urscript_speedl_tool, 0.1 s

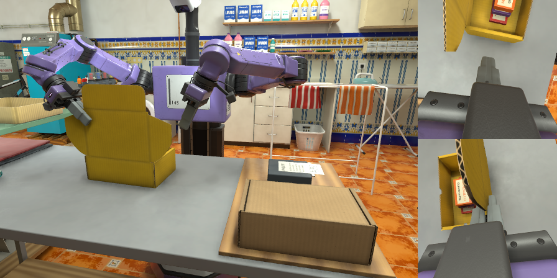R -362 167 816, 69 70 -19, -26 0 -96, 7. L -72 177 797, -43 90 12, 27 0 96, 0. Base. Camera 1166, 0 27 96, 100 0 0

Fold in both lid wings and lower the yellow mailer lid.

speedl(in_tool([0.000, 0.000, 0.000, 0.00, 0.00, 0.00]), a=5) # right
rq_move(254) # right
speedl(in_tool([-0.060, -0.175, -0.049, 0.03, 0.36, 0.02]), a=5) # left
rq_move(254) # left
set_base([0.000, 0.000, 0.00])
